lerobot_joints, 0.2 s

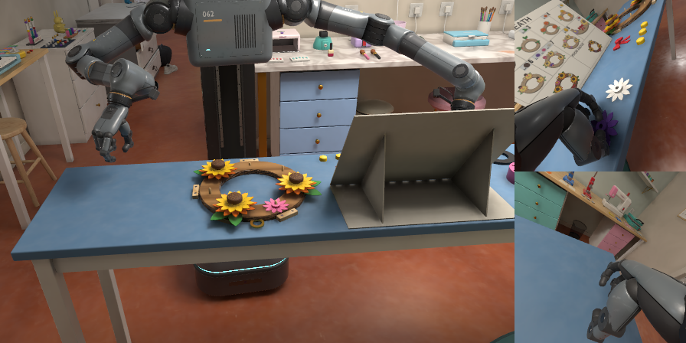R joints -3 65 -17 130 22 -83 79, 487 -354 84, 1 0 -100, 82 -57 1, 26, tips 17 17 107, 27 76 109, 6 43 75, -13 40 67. L joints 20 76 -27 57 120 -64 -77, 499 596 2, 1 0 -100, -73 69 -1, 6, tips 17 -30 107, 25 -61 109, 6 -44 68, -13 -41 60. Torso joints 611. Base. Camera 1541 -133 603, -86 13 -49, 16 99 -2
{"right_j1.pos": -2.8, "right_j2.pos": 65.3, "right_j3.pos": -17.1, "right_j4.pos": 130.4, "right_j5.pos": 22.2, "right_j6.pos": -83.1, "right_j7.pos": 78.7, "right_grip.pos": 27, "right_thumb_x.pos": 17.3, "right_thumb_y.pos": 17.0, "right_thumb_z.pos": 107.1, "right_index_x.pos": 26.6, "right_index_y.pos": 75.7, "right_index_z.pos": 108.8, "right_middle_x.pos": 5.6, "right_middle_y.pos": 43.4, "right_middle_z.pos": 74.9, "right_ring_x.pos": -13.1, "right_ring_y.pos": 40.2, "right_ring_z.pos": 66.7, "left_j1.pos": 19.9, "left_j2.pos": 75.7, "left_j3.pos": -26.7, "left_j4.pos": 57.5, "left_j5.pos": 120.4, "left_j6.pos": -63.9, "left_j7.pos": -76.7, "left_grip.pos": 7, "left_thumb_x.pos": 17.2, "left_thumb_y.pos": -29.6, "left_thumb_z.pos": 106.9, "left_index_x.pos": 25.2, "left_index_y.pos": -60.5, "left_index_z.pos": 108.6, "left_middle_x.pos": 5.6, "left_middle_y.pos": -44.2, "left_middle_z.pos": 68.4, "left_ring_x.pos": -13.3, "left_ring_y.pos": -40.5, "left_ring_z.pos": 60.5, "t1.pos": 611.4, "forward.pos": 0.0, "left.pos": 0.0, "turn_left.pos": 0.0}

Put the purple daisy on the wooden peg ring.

{"right_j1.pos": -2.6, "right_j2.pos": 65.3, "right_j3.pos": -17.2, "right_j4.pos": 130.4, "right_j5.pos": 22.2, "right_j6.pos": -83.2, "right_j7.pos": 78.7, "right_grip.pos": 28, "right_thumb_x.pos": 17.4, "right_thumb_y.pos": 17.0, "right_thumb_z.pos": 107.0, "right_index_x.pos": 26.2, "right_index_y.pos": 75.5, "right_index_z.pos": 108.8, "right_middle_x.pos": 5.6, "right_middle_y.pos": 43.4, "right_middle_z.pos": 75.0, "right_ring_x.pos": -13.2, "right_ring_y.pos": 40.2, "right_ring_z.pos": 66.2, "left_j1.pos": 19.9, "left_j2.pos": 75.7, "left_j3.pos": -26.6, "left_j4.pos": 57.4, "left_j5.pos": 120.4, "left_j6.pos": -64.4, "left_j7.pos": -77.4, "left_grip.pos": 0, "left_thumb_x.pos": 18.3, "left_thumb_y.pos": -36.5, "left_thumb_z.pos": 105.4, "left_index_x.pos": 25.2, "left_index_y.pos": -53.9, "left_index_z.pos": 106.0, "left_middle_x.pos": 5.6, "left_middle_y.pos": -44.2, "left_middle_z.pos": 65.9, "left_ring_x.pos": -13.2, "left_ring_y.pos": -41.5, "left_ring_z.pos": 57.9, "t1.pos": 611.2, "forward.pos": 0.0, "left.pos": 0.0, "turn_left.pos": 0.0}
